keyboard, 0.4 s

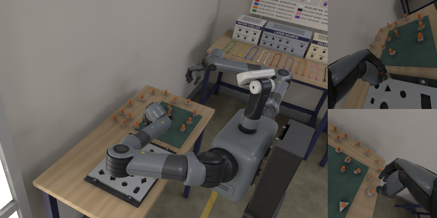R 257 852 1495, 1 100 0, -82 0 57, 22, tips 17 27 123, 25 65 124, 6 66 125, -14 66 121. L 31 938 1126, 0 100 0, 21 1 -98, 3, tips 17 -37 123, 24 -54 124, 6 -59 125, -13 -40 59. Base. Camera 1043, 6 58 81, 99 -10 0

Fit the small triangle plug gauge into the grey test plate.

L> a35 f27 s20 e2 x3 middle 0 1 -1 ring 0 -1 -1
